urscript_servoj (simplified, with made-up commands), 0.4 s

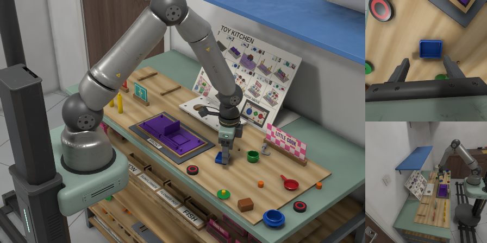R joints 21 37 -1 117 1 26 32, 462 -166 51, 0 0 -100, 81 59 0, 72. Torso joints 550. Base. Camera -540 -1154 1094, 53 65 -55, 77 -64 0
servoj([0.3628, 0.6468, -0.0133, 2.0362, 0.0147, 0.4564, 0.5507])
rq_move(88)
set_torso([0.550])
set_base([0.000, 0.000, 0.0000])

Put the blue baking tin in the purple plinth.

servoj([0.2990, 0.6908, -0.0386, 2.0534, 0.0572, 0.3962, 0.6578])
